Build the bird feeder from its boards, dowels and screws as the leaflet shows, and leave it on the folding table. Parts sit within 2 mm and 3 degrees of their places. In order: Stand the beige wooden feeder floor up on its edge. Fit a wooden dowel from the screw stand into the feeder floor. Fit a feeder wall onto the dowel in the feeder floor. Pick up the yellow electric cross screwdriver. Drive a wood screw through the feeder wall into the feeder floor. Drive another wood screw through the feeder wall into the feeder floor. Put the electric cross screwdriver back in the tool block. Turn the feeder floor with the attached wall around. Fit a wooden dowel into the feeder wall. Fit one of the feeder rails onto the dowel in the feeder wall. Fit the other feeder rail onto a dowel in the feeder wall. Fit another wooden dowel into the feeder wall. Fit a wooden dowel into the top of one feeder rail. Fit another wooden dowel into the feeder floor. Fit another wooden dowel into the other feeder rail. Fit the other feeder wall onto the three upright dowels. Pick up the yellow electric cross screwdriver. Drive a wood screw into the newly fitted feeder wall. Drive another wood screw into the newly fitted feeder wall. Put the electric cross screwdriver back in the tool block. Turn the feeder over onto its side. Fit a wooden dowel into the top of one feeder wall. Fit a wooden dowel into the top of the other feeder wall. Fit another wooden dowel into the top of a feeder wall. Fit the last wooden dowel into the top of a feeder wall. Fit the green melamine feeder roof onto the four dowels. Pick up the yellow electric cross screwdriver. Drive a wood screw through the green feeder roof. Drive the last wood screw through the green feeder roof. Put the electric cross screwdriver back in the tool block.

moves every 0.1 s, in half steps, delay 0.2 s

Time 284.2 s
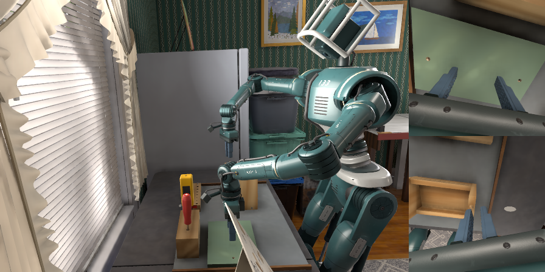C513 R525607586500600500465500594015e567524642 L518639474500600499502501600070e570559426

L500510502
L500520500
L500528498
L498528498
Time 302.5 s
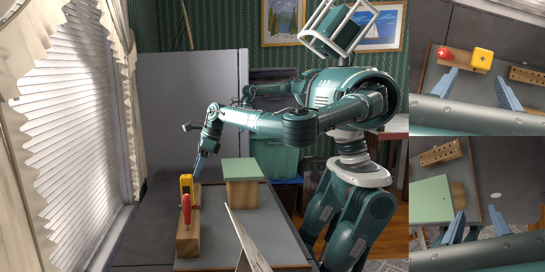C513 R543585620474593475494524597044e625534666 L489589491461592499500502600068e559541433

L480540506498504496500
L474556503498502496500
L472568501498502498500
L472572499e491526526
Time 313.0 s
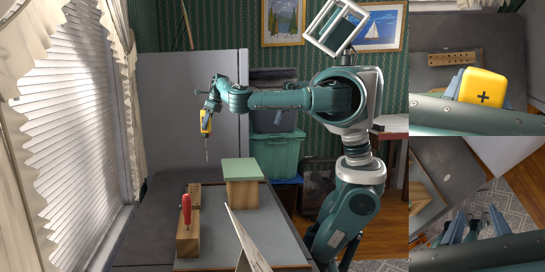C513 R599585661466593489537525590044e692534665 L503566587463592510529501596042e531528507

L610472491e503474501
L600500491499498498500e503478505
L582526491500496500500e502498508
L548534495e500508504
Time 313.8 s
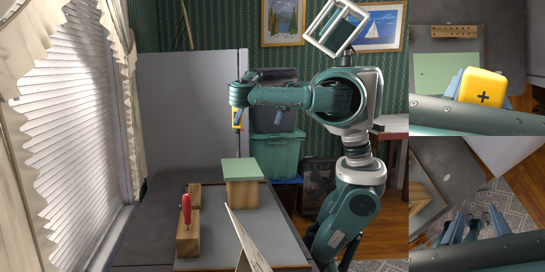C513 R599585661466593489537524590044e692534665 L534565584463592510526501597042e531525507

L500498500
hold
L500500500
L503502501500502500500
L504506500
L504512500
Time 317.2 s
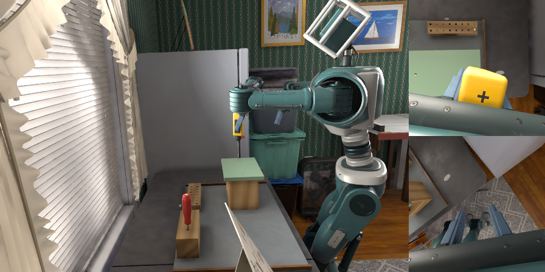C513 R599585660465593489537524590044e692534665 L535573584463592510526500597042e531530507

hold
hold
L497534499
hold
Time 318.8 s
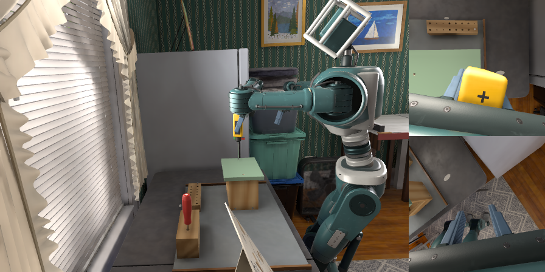C513 R599585660465593489537524590044e692534665 L535575584463592510526500597042e531531507

hold
hold
L497536499
hold
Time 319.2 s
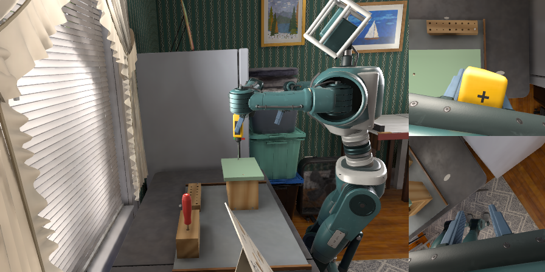C513 R599585660465593489537524590044e692534665 L535575584463592510526500597042e531531507

L497536499
hold
L497536499
hold
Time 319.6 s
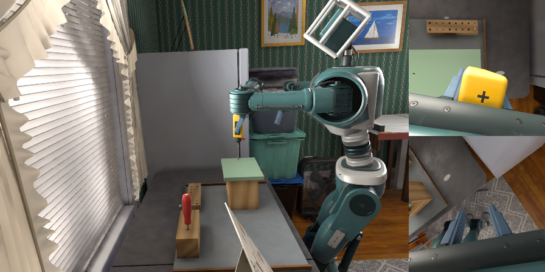C513 R599585660465593489537524590044e692534665 L535575584463592510525500597042e531531507

L497536499
hold
L497536499
L497538499
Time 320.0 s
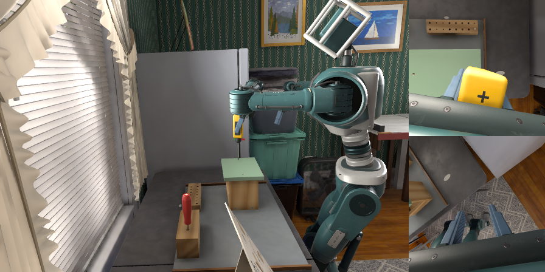C513 R599585660465593489537524590044e692534665 L535576584463592510525500597042e531531507

hold
hold
hold
hold
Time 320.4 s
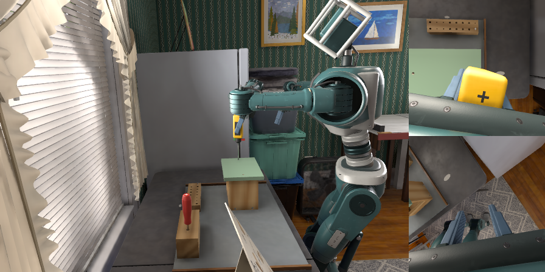C513 R599585660465593489537524590044e692534665 L535576584462592510524500597042e531532507

L498526501499506498500
L498512501499504498500
Re500500500 L496484500499502498500e499484498
L487458501e500470496
Re500498500 L452450505501502502500
L414470509501504502500
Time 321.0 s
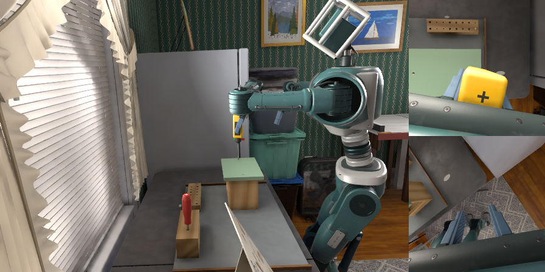C513 R598585661466593489537524590044e692535665 L534574584464593509525500597042e531529507

L387502513500504500500
L384532512500504500500
L387548513500504500500
L393558512500504500500
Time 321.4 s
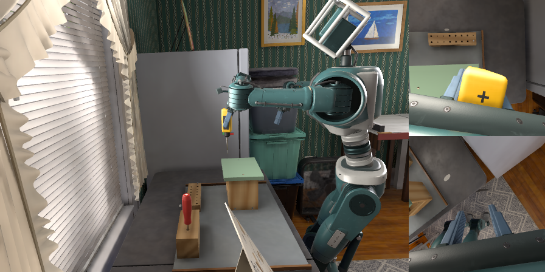C513 R599585660466593489537524590044e692534665 L516571586464593510527501596042e531528505

L399568511501504502500
L410576511501504502500
L431588508501504502500e507538530
L454590506500504500500e509538524
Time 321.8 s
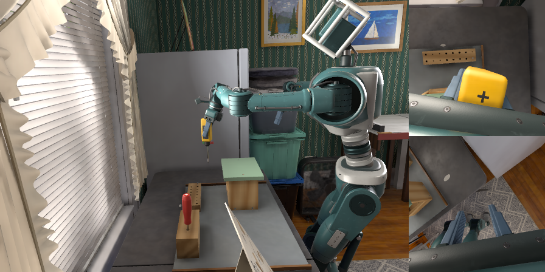C513 R599585661466593489537524590044e692534665 L496581588464593510530501595042e531533508

L478568504e508532516
L495540503e504522509
L501514502e501506502
L503506501
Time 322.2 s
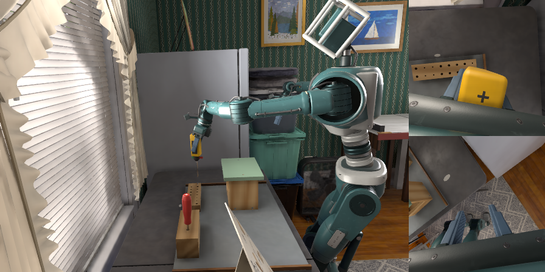C513 R598585661466593489537524590044e692534665 L485600589465593510532501595042e533542513

hold
hold
hold
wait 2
L502500499
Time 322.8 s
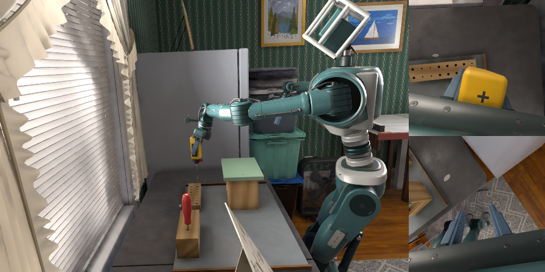C513 R599585661466593489537524590044e692534665 L485601589465593511532501595042e533542513

hold
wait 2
L500502500
L500504500499500503500
L500506500
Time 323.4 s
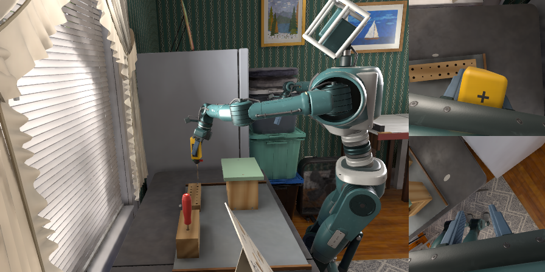C513 R599585661466593489537524590044e692534665 L486601589465593511532501595042e533542513

L500506500
L500510500
L502510499
L502508499
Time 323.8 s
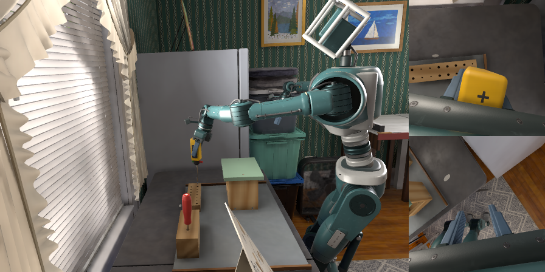C513 R599585661466593489537524590044e692534665 L485604589464593510532502595042e533543514

L500504500
L498504501
L498504501
hold
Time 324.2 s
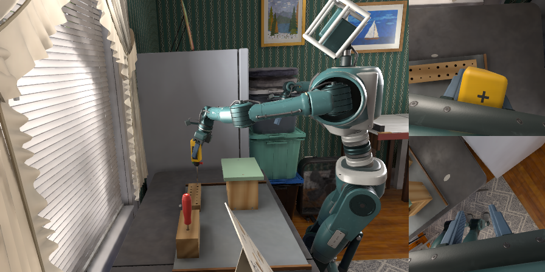C513 R599585661466593489537524590044e692534665 L485604589464593510532502595042e534544514

hold
hold
hold
hold
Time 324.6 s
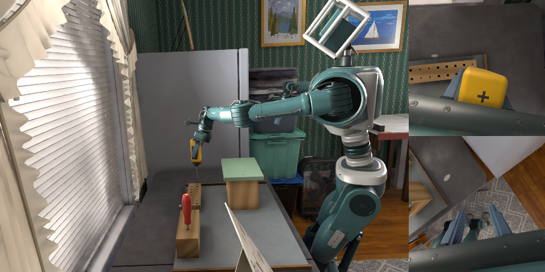C513 R599585660466593489537524590044e692534665 L485604589464593510532502595042e534544514

L502504499
hold
hold
L501500502
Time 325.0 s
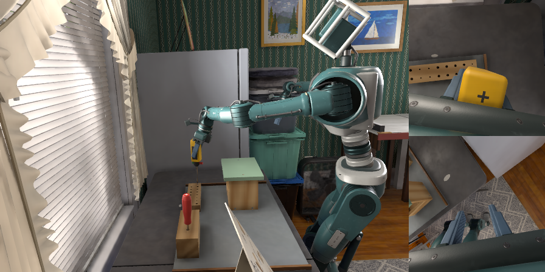C513 R599585661466593489537524590044e692534665 L486605589464593510532502595042e534544514

L499500503
hold
L498500501
L497500499
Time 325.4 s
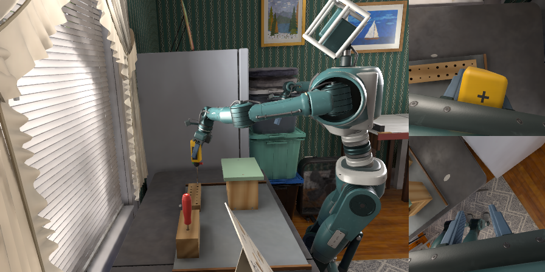C513 R599585661466593489537524590044e692534665 L485605589464593510532502595042e534544514

L498500496
hold
L500500496
L501500497
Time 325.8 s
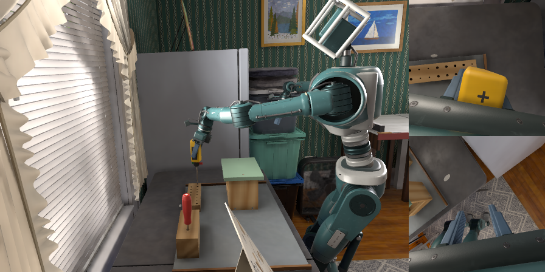C513 R599585661466593489537524590044e692534665 L485605589464593511532501595042e534544514

L504500498
L503500501
hold
L498500501
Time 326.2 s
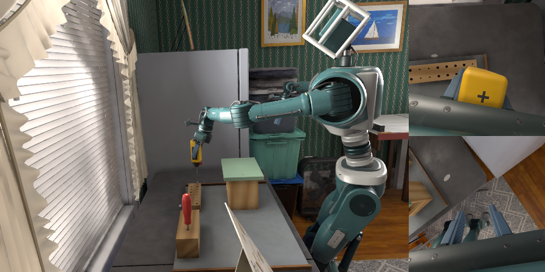C513 R599585661466593489537524590044e692534665 L485605589463592511532502595042e533544513

hold
hold
hold
L500496500
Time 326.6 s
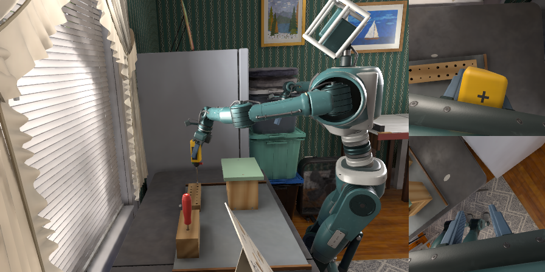C513 R599585661466593489537524590044e692534665 L485605589464593510532502595042e534544514

L500492500
L500486500
L500480500
L500474500
